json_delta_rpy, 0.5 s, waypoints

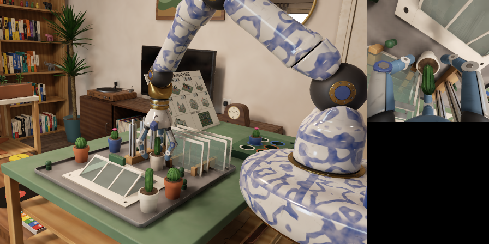R 549 5 57, 0 1 -100, 100 2 0, 61, tips 0 -39 146, 33 19 146, -33 19 146. Base. Camera -59 727 410, 56 -79 -25, -80 -59 6

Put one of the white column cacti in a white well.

{"arm": {"position": {"x": 0.1, "y": 0.7, "z": -2.5}, "rotation": {"roll": 0.1, "pitch": -0.1, "yaw": 0.0}, "grip": 0.35, "thumb": {"thumb_x": 0.0, "thumb_y": 7.5, "thumb_z": 0.0}, "index": {"index_x": -4.0, "index_y": -2.0, "index_z": 0.0}, "middle": {"middle_x": 4.0, "middle_y": -2.0, "middle_z": 0.0}}, "base": {"forward": 0.1, "left": 0.1, "turn_left": 0.0}}
